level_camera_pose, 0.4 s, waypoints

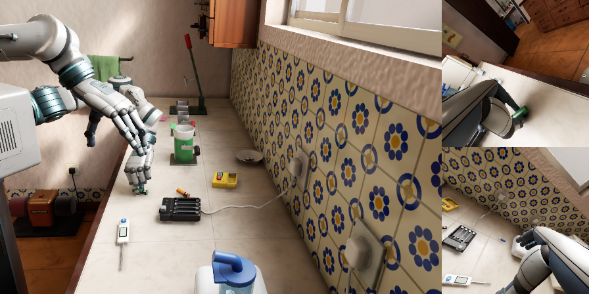R -194 267 623, 0 100 0, 99 0 -15, 93, tips 15 -10 122, 21 103 119, 4 105 123, -13 105 119, -28 101 98. L -221 523 883, 15 99 -5, 24 1 97, 0, tips 15 -36 122, 16 -60 122, 7 -32 75, -8 -28 68, -17 -30 59. Camera 538, 2 39 92, 100 -5 0
R451567406500600500599500485093t500500500i500500500m500500500r500500500l500500500 L445631471515599495524501597000t500500500i500500500m500500500r500500500l500500500

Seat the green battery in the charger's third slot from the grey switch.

R452567406 L445628471514599495524502597000t502487495i502513496m501500496r500500497l500499499
